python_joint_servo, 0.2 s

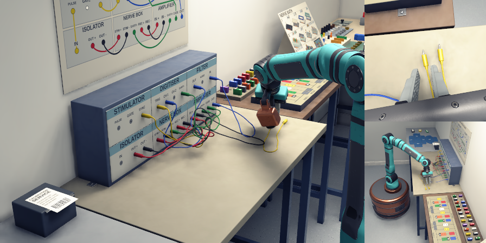R joints 26 0 109 -25 51 -126, 623 -357 60, 19 -46 -87, -92 -39 0, 22. Camera -421 1144 760, 66 -65 -38, -70 -71 -2
arm.servo_j([0.454, -0.008, 1.898, -0.440, 0.888, -2.206])
arm.gripper.move(0.022)

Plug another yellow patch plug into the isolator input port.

arm.servo_j([0.465, 0.011, 1.904, -0.447, 0.866, -2.194])
